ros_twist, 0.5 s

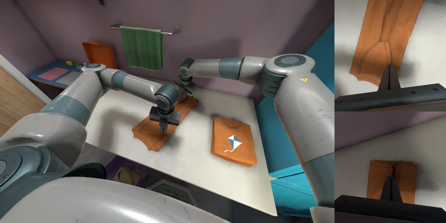R 702 94 34, 23 3 -97, -41 -90 -12, 2. L 410 136 43, 3 9 -100, 12 -99 -8, 3. Base. Head 18 50. Camera 129 25 567, 61 20 -77, 31 -95 0

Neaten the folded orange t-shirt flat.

right_twist: {linear: {x: -0.001, y: -0.004, z: -0.006}, angular: {x: 0.01, y: 0.00, z: -0.05}}
right_gripper: {position: 0.000}
left_twist: {linear: {x: 0.001, y: -0.005, z: -0.008}, angular: {x: 0.00, y: 0.00, z: 0.03}}
left_gripper: {position: 0.005}
cmd_vel: {linear: {x: 0.000, y: 0.000}, angular: {z: 0.000}}
head: {pan: 0.00, tilt: 0.00}
